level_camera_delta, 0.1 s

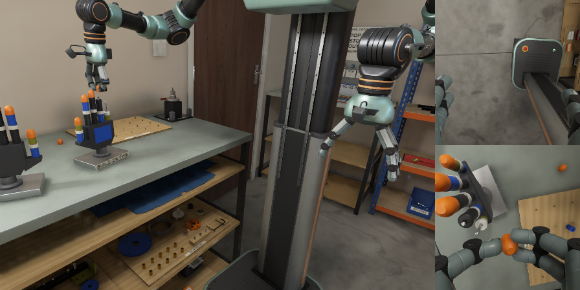R -378 159 862, -7 100 6, -68 -9 73, 8, tips 0 -13 129, 12 11 130, -12 12 131. L 314 228 528, 0 100 0, -70 0 71, 126, tips 0 75 145, 12 -74 147, -12 -74 147. Base. Camera 1226, 1 36 93, 100 -4 0

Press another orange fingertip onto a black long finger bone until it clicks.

R512483465501497499492t500507496i500495497m500493496 L500500500 B500500500
